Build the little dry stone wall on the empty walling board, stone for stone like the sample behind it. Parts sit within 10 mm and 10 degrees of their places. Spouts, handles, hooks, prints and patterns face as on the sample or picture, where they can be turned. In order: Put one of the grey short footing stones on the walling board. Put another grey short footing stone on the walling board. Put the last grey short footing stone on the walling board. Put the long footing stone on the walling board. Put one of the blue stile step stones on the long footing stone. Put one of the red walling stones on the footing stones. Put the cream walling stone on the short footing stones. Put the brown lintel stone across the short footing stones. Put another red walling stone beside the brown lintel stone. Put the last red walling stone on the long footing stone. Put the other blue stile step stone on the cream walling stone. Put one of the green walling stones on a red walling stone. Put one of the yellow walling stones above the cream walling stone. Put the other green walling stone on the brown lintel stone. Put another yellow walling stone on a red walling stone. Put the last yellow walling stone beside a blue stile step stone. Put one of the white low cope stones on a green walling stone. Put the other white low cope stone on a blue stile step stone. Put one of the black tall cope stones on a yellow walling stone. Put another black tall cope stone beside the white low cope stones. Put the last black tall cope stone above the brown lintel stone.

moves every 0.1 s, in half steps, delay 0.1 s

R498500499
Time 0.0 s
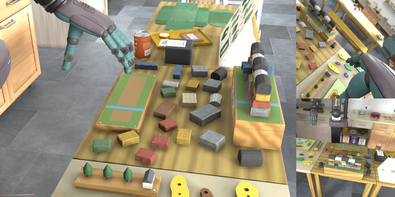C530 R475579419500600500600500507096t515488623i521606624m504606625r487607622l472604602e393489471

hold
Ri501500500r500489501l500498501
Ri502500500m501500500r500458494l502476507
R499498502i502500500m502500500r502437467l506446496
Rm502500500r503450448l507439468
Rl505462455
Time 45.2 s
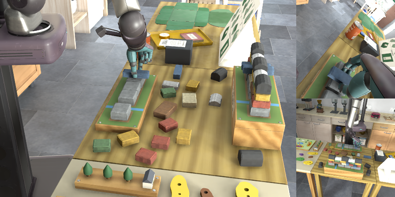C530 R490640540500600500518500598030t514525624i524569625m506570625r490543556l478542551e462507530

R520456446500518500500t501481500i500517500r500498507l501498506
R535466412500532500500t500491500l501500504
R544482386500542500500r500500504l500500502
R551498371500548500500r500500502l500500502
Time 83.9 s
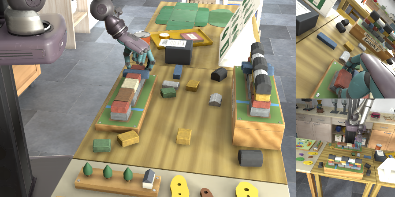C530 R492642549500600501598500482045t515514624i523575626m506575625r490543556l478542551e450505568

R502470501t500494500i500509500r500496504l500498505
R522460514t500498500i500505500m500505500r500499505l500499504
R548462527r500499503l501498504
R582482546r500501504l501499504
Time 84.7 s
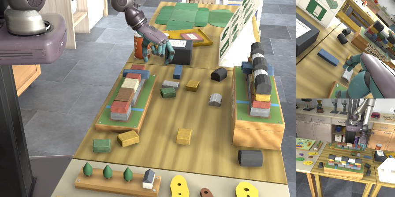C530 R513639561500600500598500482057t515511624i523583626m506583625r490541564l479539559e449508575

R594540553r500499501l500500501
R570528541r500499501
R549518528
R528510516
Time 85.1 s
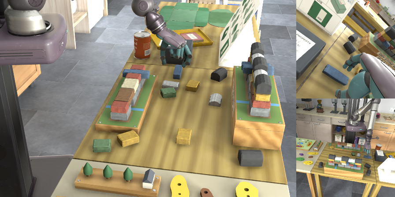C530 R526645569500600500598500482057t515511624i523583626m506583625r490540566l479539560e456517581

hold
hold
R500498497500500500500
hold
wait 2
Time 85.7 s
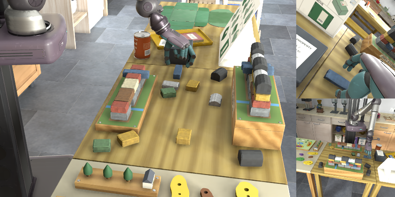C530 R528646570500600500598500482057t515511624i523583626m506583625r490540566l479539560e456518582

R498506499t500505500i500496500m500495500
R498514499
R498526499t500505500i500496500m500495500
R498530499t500504500i500495500m500495500
R498532499t500504500i500495500m500495500
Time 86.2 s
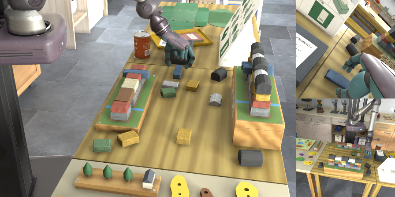C530 R528648570500600500598500482047t515516625i523579626m506577625r490540566l479539560e458521583

R498528499t500504500i500494500m500495500
R498524499t500504500i500494500m500495500
R498516499t500504500i500494500m500495500
Rt499504500i500493500m500495500
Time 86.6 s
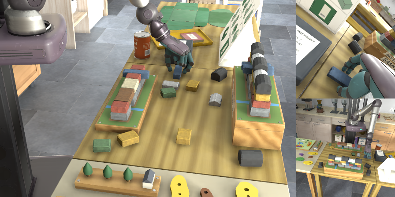C530 R528653570500600500598500482035t516520625i523571626m506571625r490540566l479539560e461524584

R498504496t499505500i500493500m500495500
Rt500505500i500493500m500495500
Rt500505500i500499499m500495500
Rt500501500m500495500
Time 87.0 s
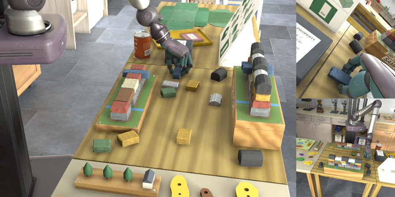C530 R528654570500600500598500482024t515525625i524564626m506565625r490540566l479539560e461524584

Rt501506499i500494499m500498499
Rt502518495i499488497m500492496r500500498l500501498
R498498499t503529490i498483495m499488494r500500497l501500497
R498486499t503532487i497483494m499486493l501501497
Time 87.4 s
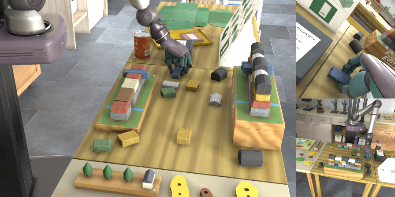C530 R528654569500600500598500482021t515526625i524563626m507563625r490540565l478539559e461524583

R497472497t503532488i497483494m499486494r500500497l501501497
R491456489500510497500r500500497
R481448479500520500500i497482494l500500498
R472446471500532500500r500500497l500500498
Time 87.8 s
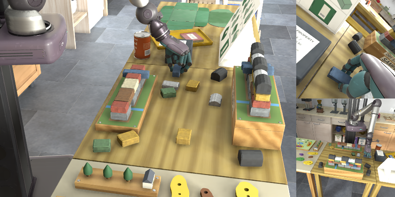C530 R527650569500600500598500480020t515527624i524563626m506563625r490540561l479540555e457521585

R466448463500540500500
R464452459500546500500r500501497l500501498
R461454456500548500500
R459458455500550500500
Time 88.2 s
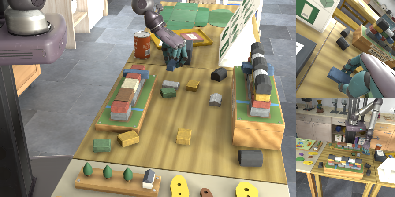C530 R522642563500600500591500459020t514527624i524562626m506563625r490541558l479541553e445521594

R458460454500550500500t504531488r499501499l500501498
R458464454500550500500
R458464451500548500500
R456468450498548499500i497482493r500501499
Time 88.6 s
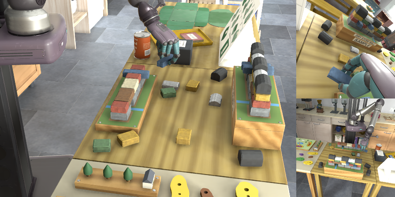C530 R516636556500600500576500435020t514527624i524562626m506563625r490542557l478542551e434526603

R454470449498548499500
R453472450500550500500
R453474450500548500500
R453476447500548500500
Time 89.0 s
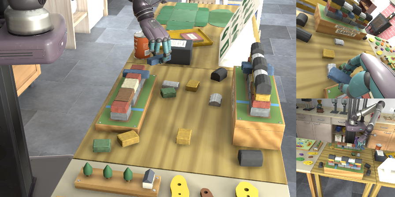C530 R509631548500600500556500417020t514527624i523562626m506563625r490543556l478542551e428532609

R451480446500548500500
R451484446500550500500
R451486446500550500500
R453490444500550500500
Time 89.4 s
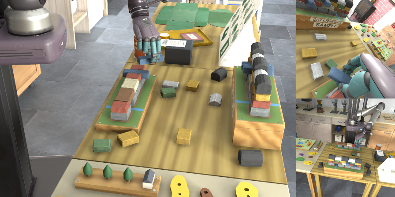C530 R501629540501600500532500405020t514527624i523562626m506563625r490543556l478542551e427536612

R453494444500548500500
R453502444500548500500
R453508447500548500500
R456514453502544501500
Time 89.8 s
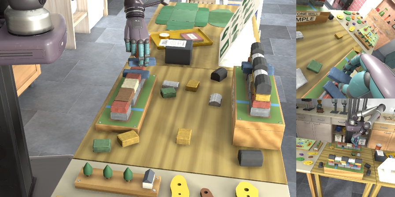C530 R494628531501600500506500400020t514527624i523562626m506563625r490543556l478542551e430540613

R462518458502538501500
R470520467502528501500
R477520475499518502500
R483514483499510502500
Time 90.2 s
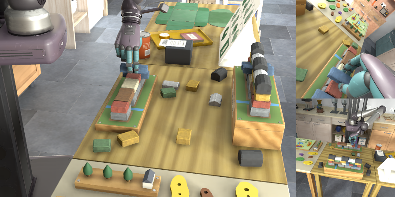C530 R488631525501600500485501401020t514527624i523562626m506563625r490543556l478542551e436543613

hold
hold
hold
hold
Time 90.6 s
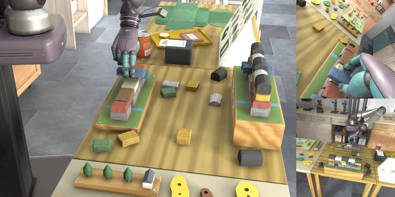C530 R487633523500600500482500402020t514527624i523562626m506563625r490543556l478542551e437544613

R501510498501502498500
R501520498501504498500
R501526498
R501522498
R500514497
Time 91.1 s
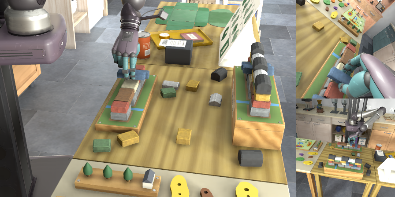C530 R487636524500600500480500402020t514527624i523562626m506563625r490543556l478542551e439546613

R498506499
hold
Rt505531488i498482493m499487495r500501500
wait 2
Rt502517495i498491497m500494497
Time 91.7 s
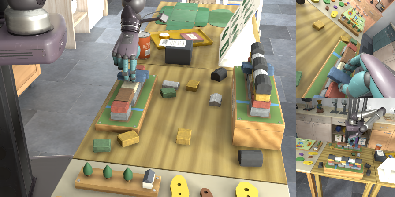C530 R487637523501600500480500402020t515527624i524562626m505563625r490543556l478542551e439546613

Rt499500500i499500500m501500500r500499500
R500500500t500498500i499503500m500502500
R498498499t500496500i500504500m500504500
R498488499t501492500i500512500m500510500r500499502l500499501
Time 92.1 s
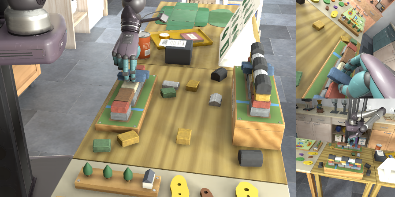C530 R488637524501600500480500402026t514524625i523564626m506565625r490542556l478542551e439546613

R503478497t501479499i500521500m500521500l501498505
R524478494500492500500t501485499i500519499r500499506l500499504
R550490487500482500500t500492500i500511500m500510500r500499504l501498504
R578512485500472500500i500503500l500499504
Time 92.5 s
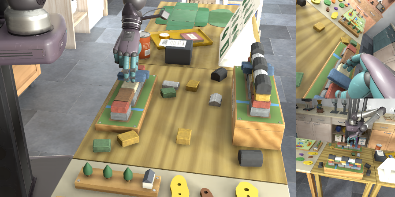C530 R490634523500600500484500401063t515507624i524585625m506585625r490541561l478540555e440545612

R598532486500462500500r500500502l501499504e564510473
R606546495500458500500t500501500r500500502e564518473
R606552508501456498500i500499500r500500502e558518475
R591548522501460498500r500500502e541518482
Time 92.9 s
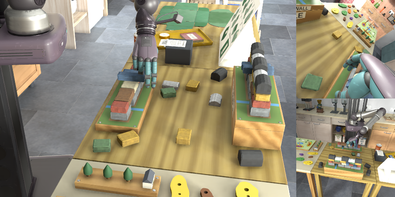C530 R507640522500600500505500400062t515508624i524586626m506585625r490541564l479539559e450547607

R573538535501464498500r500500502e522514492
R549526538500474500500
R530516533500482500500r500500501
R515508523
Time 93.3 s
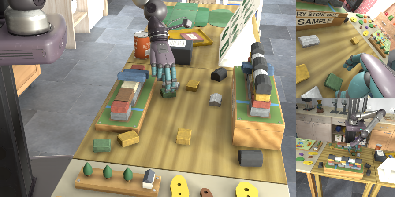C530 R517645528499600501522501402061t515508624i524585626m506585625r490541565l479539559e453549607

hold
hold
hold
hold
R500512497t500505500i500496500m500495500
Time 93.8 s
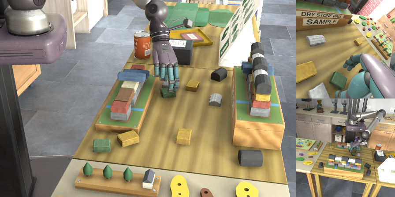C530 R517646529500600501523501403061t515508624i524585626m506585625r490541566l479539559e453549607

R500524497500500497500
R498536496t500505500i500496500m500495500
R497538497t500504500i500496500m500495500
R498532499t500504500i500495500m500495500
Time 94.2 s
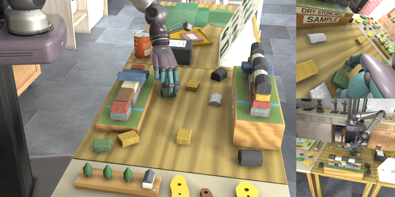C530 R518651529501600500524500403050t515514624i523580626m506579626r490541566l479539559e454552607

R498524499t500504500i500495500m500495500
R498514499t500504500i500494500m501495500
Rt500504500i500494500m501495500
R498502499t500504500i500494500m500495500
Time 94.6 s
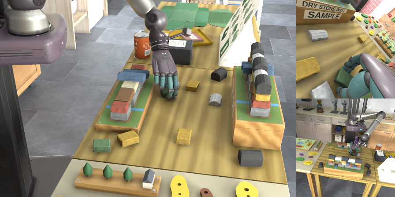C530 R518654529501600500524500403039t515519624i523573626m507572626r490541566l479539559e455554607

Rt500504500i500494500m500494500
Rt500504500i500494500m500501500
Rt500501500i500498500m500499500
R498494499t501514497i499494498m500494498r500500499l500501499
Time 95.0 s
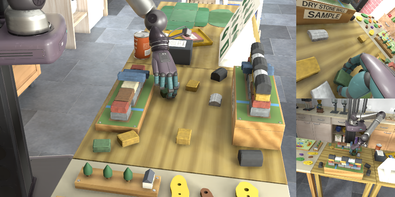C530 R518654529501600500523500403034t515520625i524569626m507570626r490541566l479539559e455554607

R498480499t502525493i499488496m499487495r500500497l500500498
R497466497500494500500t503532489i498484495m499485494l501500497
R494454498500484500500t503530490r500500497l501500497
R490450499500472500500t503531490i498483495m499484494r500500497
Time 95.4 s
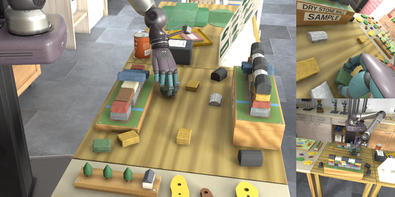C530 R517650529501600500526500403030t515523624i523568625m506568625r491540562l479539556e454550607

R486446501500462500500l500500498
R482444503500456500500r499500497l500500498
R477444502500454500500
R473446504500452500500m500485494r500501497l500501498
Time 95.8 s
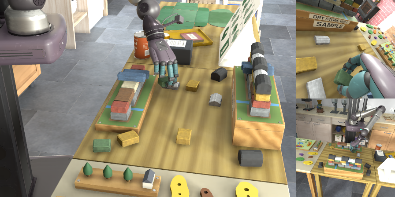C530 R515641530500600500547500412030t515523624i524568625m506568625r490540559l479539554e450534601

R468448504500452500500
R462452505500452500500
R459456505501454498500r499501498l500501499
R456460505501454498500
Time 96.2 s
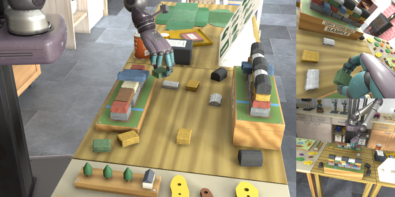C530 R510634531500600500568500427030t515523624i524568625m506568625r490541557l479540552e446515587

R454462508501452498500
R451466508500452500500
R448472509500452500500
R445478509500452500500
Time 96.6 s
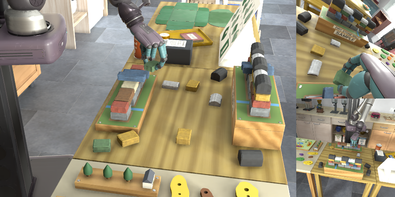C530 R502628532500600500585500447030t515523624i524568625m506568625r490542556l478541551e440501569

R444486510500452500500
R447492510501454498500
R451500508501460498500
R461506506501468498500
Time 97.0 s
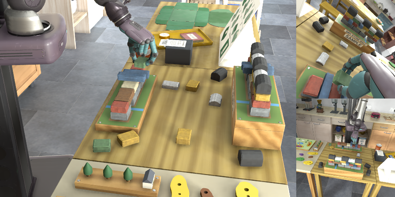C530 R494627533500600500596500471030t515523624i524568625m506568625r490542556l478541551e436494553

R469512505502476501500
R478512505
R487508502502492501500
hold
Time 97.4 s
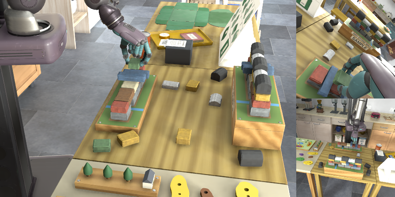C530 R490629534500600501598500481030t515523624i524568625m506568625r490542556l478541551e437494548

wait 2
R498498499
R498500499
R498510499498500499500
R496522499498500496500
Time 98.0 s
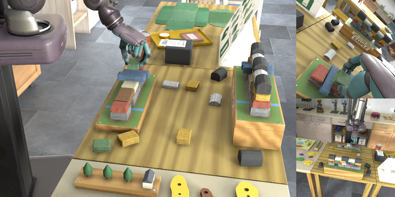C530 R490629535500600501598500482030t515523624i524568625m506568625r490542556l478541551e438494548

R496530499
R497534497498500496500
R497530497t504532489m499486495r500501500l500501499
R497522495
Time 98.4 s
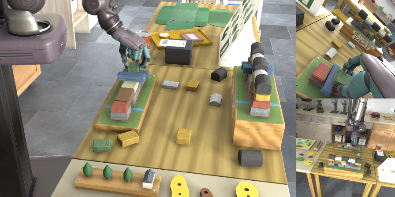C530 R489634534502600500598498482030t515523624i524568625m506568625r490542556l478541551e447498551

R497512497
hold
hold
hold
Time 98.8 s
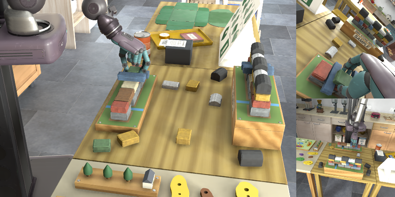C530 R489636534502600500598498482030t515522624i524568625m506568625r490543556l478542551e449500552

Rt502524493i498487496m500489496
R498500499t501508498i499496499m500496499
Rt500499500i500501500m500501500
R498496499t500497500i500503500m500503500
R498484499t500496500i500505500m500505500
R503470500t500493500i500510500m500510500r500499502l501498504
R526456503500502500500t500495500i500507500m500507500r500498506l500499503
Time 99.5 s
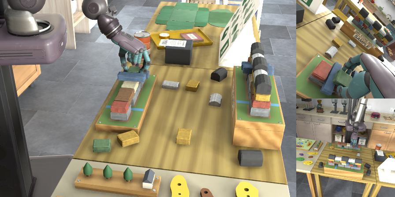C530 R489635534502600500598498482039t515518624i524572626m506572625r490543556l478542551e446498551

R555454507500504500500t500498500r500499504l501498506
R592468512500508503500l500499503
R621488518500512503500t500501500r500500502l500500503
R638512520500514503500l500500502
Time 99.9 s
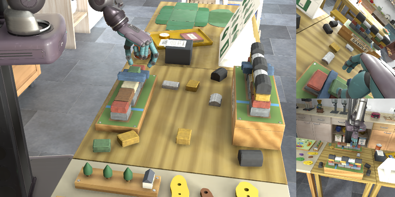C530 R499629535502600500598498479048t515515624i524578626m506578625r490541561l478539556e442496552

R644530522502514501500r500500502
R639548521500514500500r500500502l501500502
R632560520500514500500r500500502
R615564519500512500500r500500502l501500501
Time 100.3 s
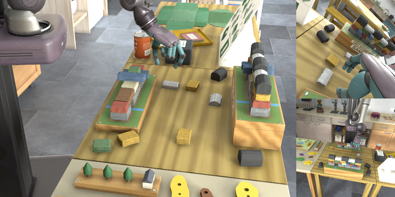C530 R522634539500600500596500472047t515516624i524578626m506578625r490541564l478540559e457507561

R595564515500510500500
R566552509500508500500r500499501
R543540505r500499501
R521524502
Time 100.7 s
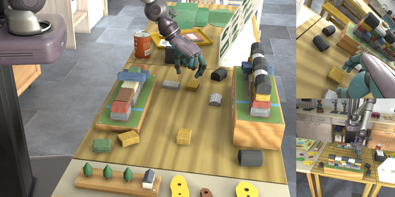C530 R537644542499600500594501466047t515516624i524578626m506578625r490540566l479540559e467518567

R510512501
hold
hold
hold
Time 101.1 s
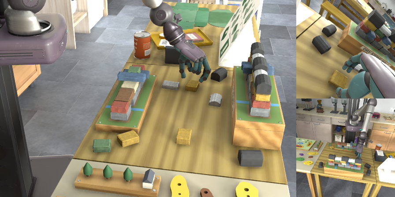C530 R539646542499600500594500466047t515516624i524578626m506578625r490540566l479540559e469520567

R500510497501502498500
R500522497
R500532497501502498500
R500534497
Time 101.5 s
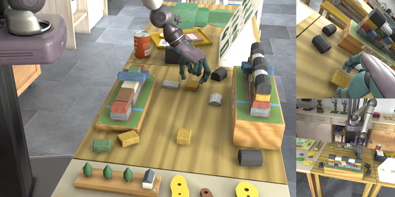C530 R539649542500600500594500465047t515516624i524578626m506578625r490540566l479540559e470522567

R498530499
R498522499
R498514499
hold
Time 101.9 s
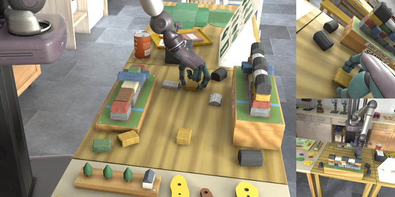C530 R539653542500600500594500465047t515516624i524578626m506578625r490540566l479540559e473525568

hold
hold
Rt500506500i500494500m500494500
R498502499t500512500i500488500m500488500
Rt500512500i500488500m500488500
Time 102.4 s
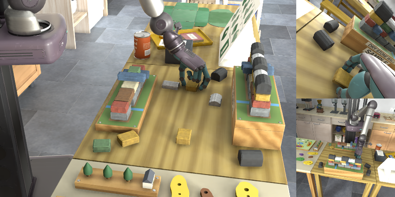C530 R539653542500600500594500465041t515518624i524575626m506575625r490540566l479540559e473525568

Rt500507500i500495500m500496500
Rt501511497i499496498m500497498r500500499l500500499
Rt502523493i498491497m500492496r500500497l500500497
Rt503532489i498485495m499486494
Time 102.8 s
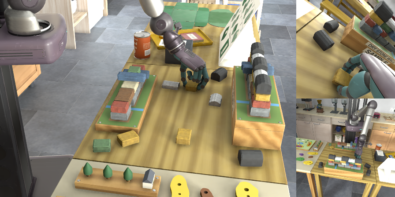C530 R539654542500600500594500465034t515522625i524571626m506571625r490540565l479540559e473525568

Rt503530490r500500497
R497492497t503530490i499483496m499484495r500500497l501501498
R494478495l501501498
R481462489r500500497l501501498
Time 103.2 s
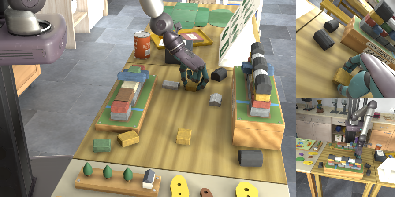C530 R539653542500600500594500465032t515523624i524570626m506570625r490540561l479540555e473525568

R463444479501498498500t503531489l500500498
R436432467501494498500m500485494r500501497l500500498
R414422453500490500500
R397418445500488500500r500501498l500501498
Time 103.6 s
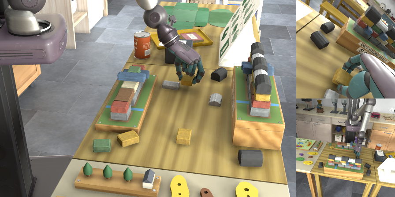C530 R531643537501600500594500467032t515523624i524570626m507570625r490541558l479541553e466514561

R388420440500488500500
R383426438500488500500
R378432437500488500500r500501499
R374442435502488501500
